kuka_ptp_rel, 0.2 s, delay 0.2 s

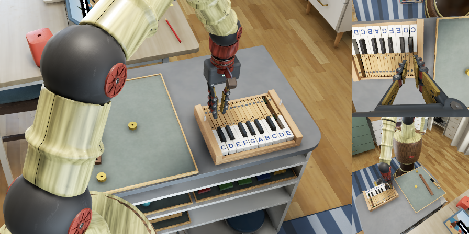R joints 29 36 32 75 -4 39 -42, 577 -314 831, -6 -2 -100, -29 96 0, 17. Torso joints 252. Base. Camera -278 -196 1754, 66 1 -75, 2 -100 1

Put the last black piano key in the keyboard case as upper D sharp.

PTP_REL {A1 -4.61, A2 -3.33, A3 1.90, A4 3.97, A5 1.07, A6 -3.03, A7 3.75}
